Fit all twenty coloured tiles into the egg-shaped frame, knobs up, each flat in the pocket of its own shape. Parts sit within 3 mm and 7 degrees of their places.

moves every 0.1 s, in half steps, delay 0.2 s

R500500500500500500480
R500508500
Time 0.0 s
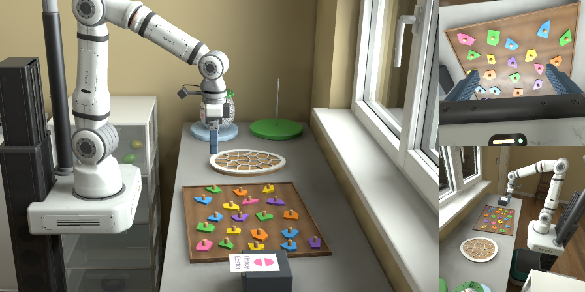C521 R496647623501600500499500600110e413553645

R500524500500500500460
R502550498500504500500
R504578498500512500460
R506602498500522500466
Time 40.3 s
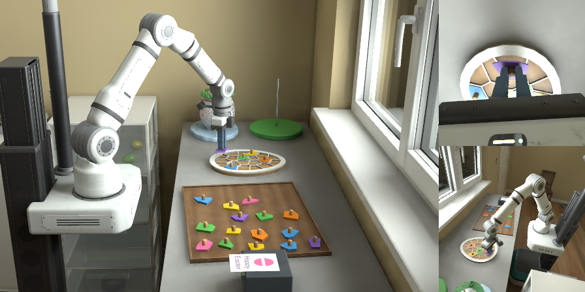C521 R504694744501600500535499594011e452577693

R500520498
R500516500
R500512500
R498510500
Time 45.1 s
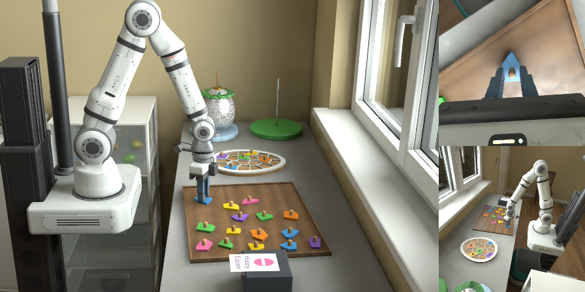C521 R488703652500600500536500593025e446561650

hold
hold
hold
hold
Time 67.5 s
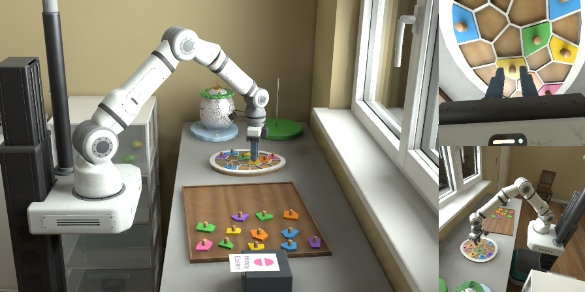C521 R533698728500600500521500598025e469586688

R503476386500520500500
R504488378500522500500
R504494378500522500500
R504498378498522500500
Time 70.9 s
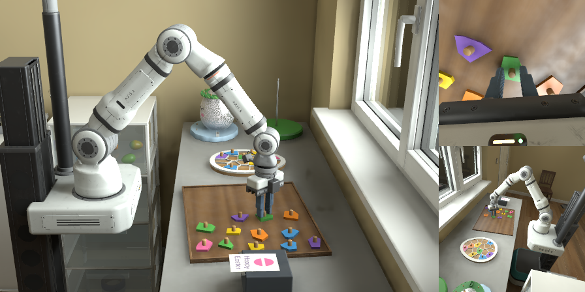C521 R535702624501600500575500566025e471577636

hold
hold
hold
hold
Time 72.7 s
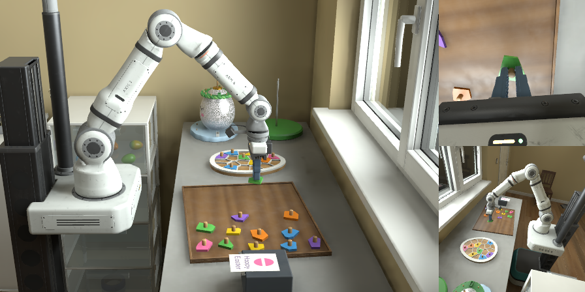C521 R530689664500600499488501599011e461569655

R488500603500430500500
R486500605500430500500
R486500605502430500500
R488500605502430500500
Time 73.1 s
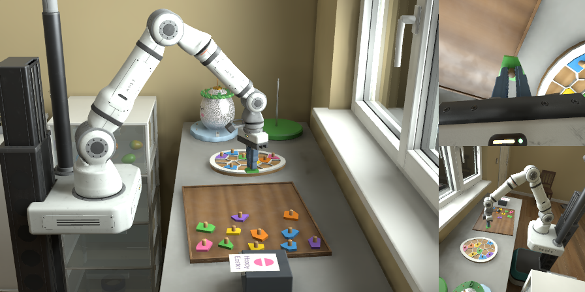C521 R528689686500600499440501580011e460570665

R488502605502430500500
R488504601500430500500
R489508591500432500500
R490510581502436500500
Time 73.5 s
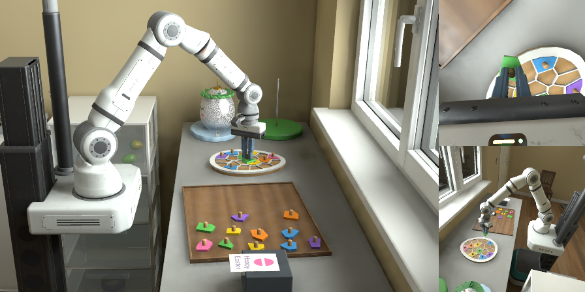C521 R526689708501600500409501540011e460573675

R491514565502446500500
R494514550500460500500
R496514532500476500500
R498512520502488500500
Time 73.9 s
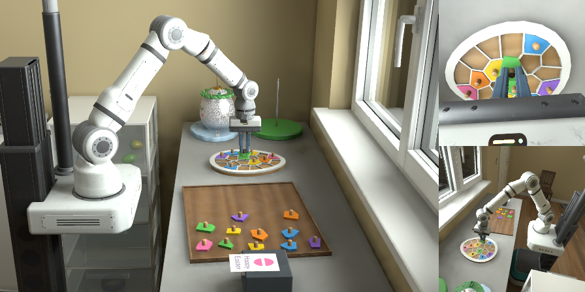C521 R524691726500600500400500496011e461578684

R499508508
hold
hold
hold
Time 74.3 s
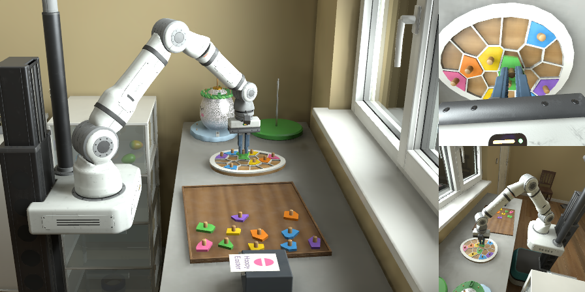C521 R523694731500600500401500484011e462580687

hold
R500508500
R500518500
R498526500
R498524500
R500520500
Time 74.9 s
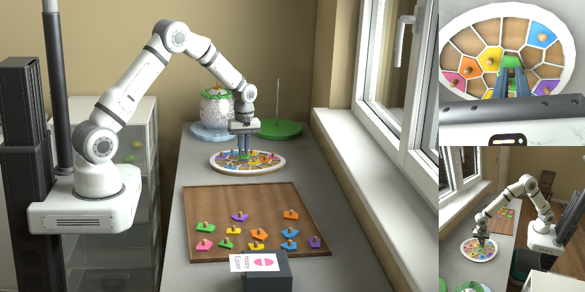C521 R523696731500600501401500484011e463581688

R500516500
R500512500
R498508500
R500506500
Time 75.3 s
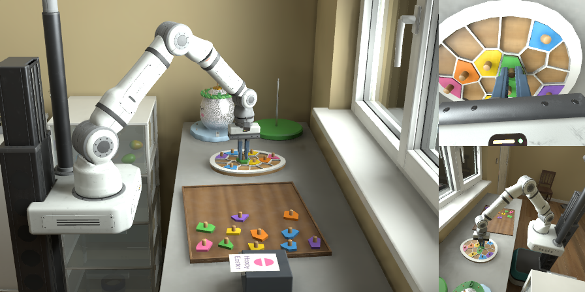C521 R523700731500600501401500484011e464583689

hold
hold
R500500500500500500514
hold
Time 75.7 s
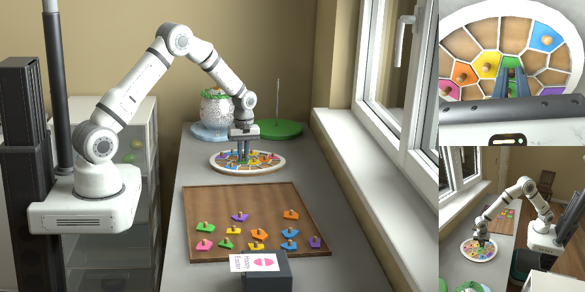C521 R523701731500600501401500484011e465583689

hold
hold
hold
hold
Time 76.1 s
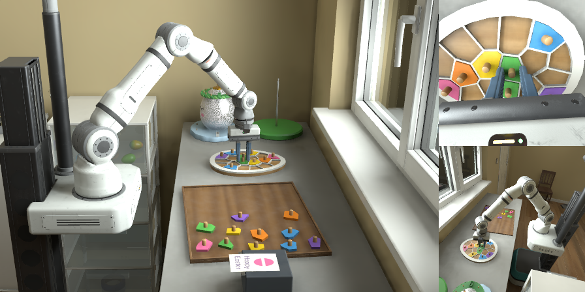C521 R523701731500600500401500484025e465583689

R500484498
R499468490500502500500
R499456462500514500500
R497456430498530500500
R496466401500548500500
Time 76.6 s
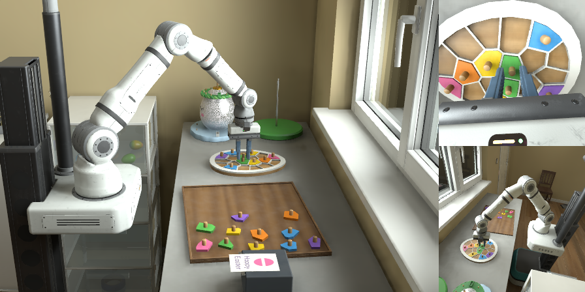C521 R523698730500600501401500485025e464582688

R493478383500564500500
R494488375500572500500
R496494375498572500500
R494498375498572500500
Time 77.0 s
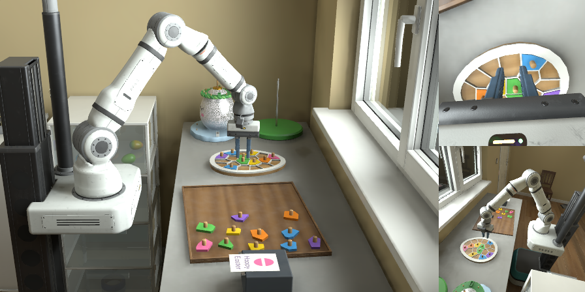C521 R522691711500600501401500517025e459573677

R494500375500572500500
R494500375500572500500
R496500375498572502500
R496500375498572502500
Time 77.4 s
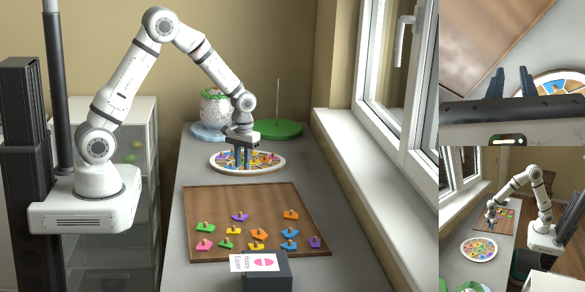C521 R520691685501600501423500564025e456568664

R496500375498572500500
R494500375498572500500
R494502375500570500500
R495506381500568500500
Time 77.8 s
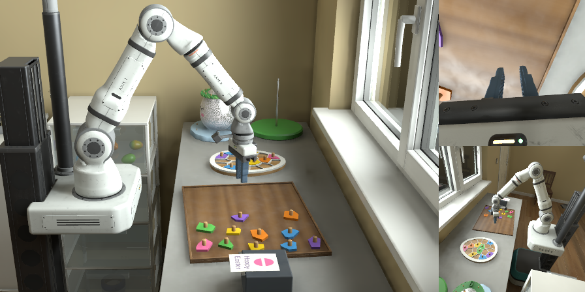C521 R519691659500600500466500594025e455565652

R497508389498564500500
R497514409498552500500
R497516430498540500500
R500518454498524500500
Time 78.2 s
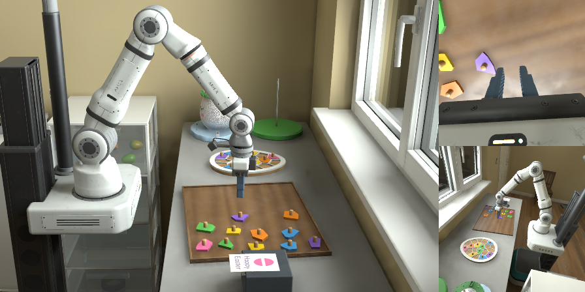C521 R517692634500600501515499599025e454565642

R500516472498512500500
R501510488500504500500
R500502496500502500500
hold
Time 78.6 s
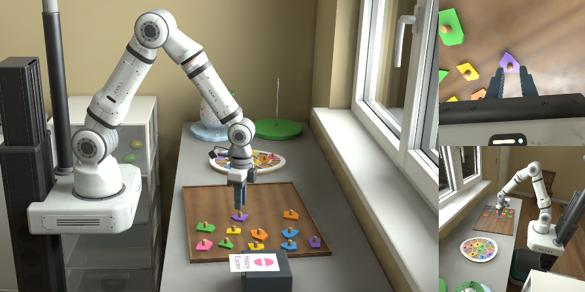C521 R516696623501600500535500594025e457567636

hold
R500508500
R500518500
R500524500
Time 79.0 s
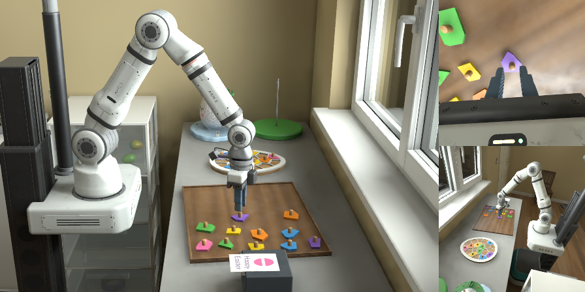C521 R517696622501600500536500593025e457567636

R500526502
R500520502
R500516500
hold
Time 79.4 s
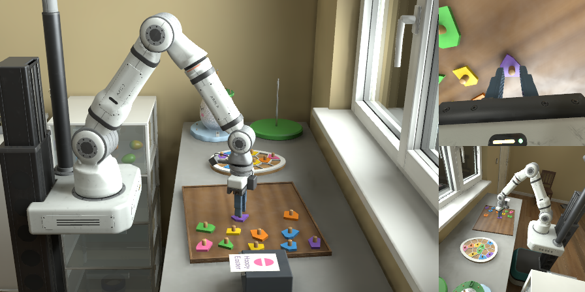C521 R517701622501600500536500593025e460569635

hold
hold
R500498500500500500475
R500500500
hold
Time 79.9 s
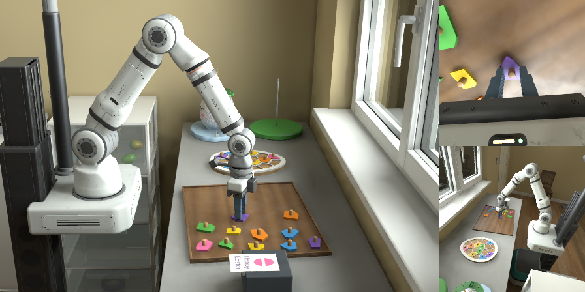C521 R517702622501600500536500593025e461570635

hold
hold
hold
hold
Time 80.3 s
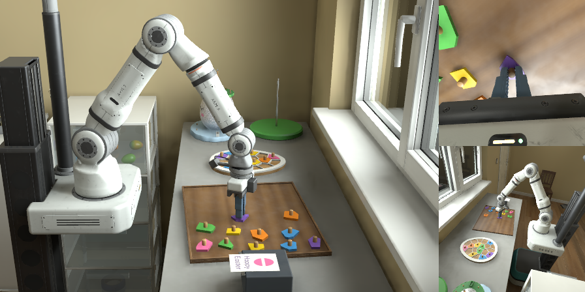C521 R517702622500600500536500593011e461570635

hold
R500486502
R498468506500498500500
R496450528500486500500
R492444556500472500500
R487454585500456500500
R484468607500444500500
